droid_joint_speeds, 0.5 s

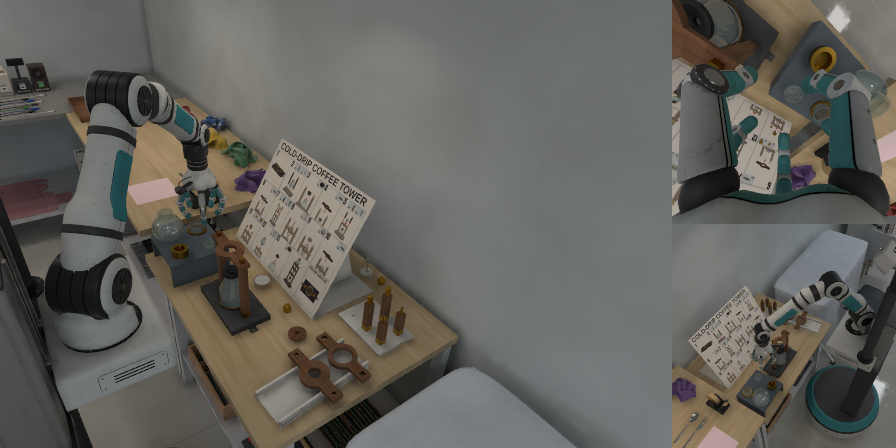R joints -50 33 93 0 54 -22, 427 444 264, 0 0 -100, 30 95 0, 94, tips 0 -58 147, 42 -14 147, 36 50 147, -26 37 147, -43 -14 147. Torso joints 700. Base. Camera 35 -762 1012, 51 67 -54, 82 -57 6

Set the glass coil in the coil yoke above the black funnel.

[-0.04, 0.52, -0.39, -0.01, -0.13, 0.05, 0.53, 0.000, 0.019, 0.000, 0.000, 0.000, 0.000, -0.012, -0.017, 0.000, 0.000, 0.000, 0.000, 0.000, 0.000, 0.000, 0.000, 0.000, 0.000, 0.000]
